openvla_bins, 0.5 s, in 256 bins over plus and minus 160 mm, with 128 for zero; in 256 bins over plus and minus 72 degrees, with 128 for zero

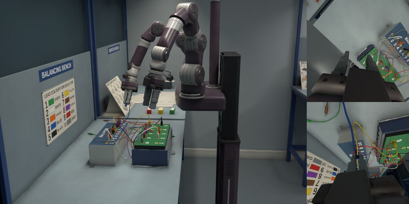R -159 0 1947, -17 95 -27, 98 13 -17, 11. L -17 11 1436, -21 97 12, -49 -21 85, 50. Base. Camera 696, -2 -97 -24

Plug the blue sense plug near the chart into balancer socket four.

165 145 54 163 56 116 1 128 128 127 128 128 128 136 128 128 128
